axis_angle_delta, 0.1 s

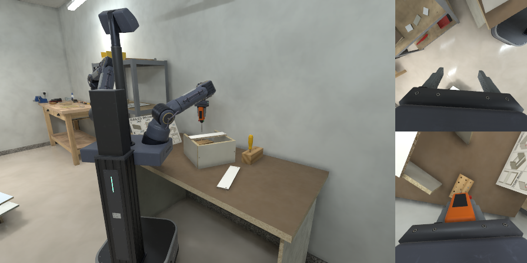R 557 -370 273, -1 0 -100, 31 95 0, 42. L 432 464 357, 12 8 -99, -93 -34 -14, 84. Base. Camera -1061 -566 597, 95 14 -27, 14 -99 -1

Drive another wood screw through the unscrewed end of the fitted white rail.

right position: 2.1 2.2 -4.6; rotation: -0.02 -0.12 0.99 3.5; gripper: 3.2
left position: 0.0 0.0 0.0
base: 0.0 0.0 0.0
